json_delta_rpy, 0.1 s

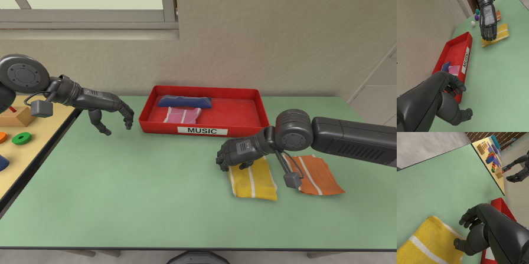R 407 -113 58, 21 -7 -98, 0 100 -7, 33, tips 15 23 125, 21 70 125, 4 71 125, -13 71 122, -28 74 110. L 479 242 162, 0 0 -100, -50 87 0, 42, tips 14 -19 124, 21 -75 125, 4 -75 126, -12 -76 122, -28 -78 109. Base. Head 0 40. Camera 141 0 512, 68 0 -74, 0 -100 0

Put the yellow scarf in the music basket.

{"right": {"position": {"x": 0.6, "y": 0.3, "z": -5.5}, "rotation": {"roll": 0.5, "pitch": 0.0, "yaw": 0.5}}, "left": {"position": {"x": 0.7, "y": 0.2, "z": 0.5}}}
